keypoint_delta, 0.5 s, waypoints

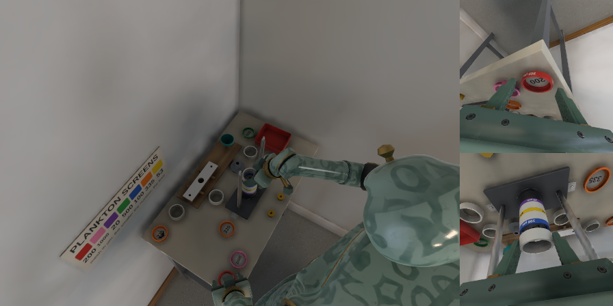R 65 904 499, -45 85 27, -53 0 -85, 57. L -22 1023 177, -16 85 51, -96 -1 -29, 72. Base. Camera 1051, -1 83 55, 100 1 0

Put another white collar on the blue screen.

R500510500497501496503501504 L500511500500500500500500500 B500500500
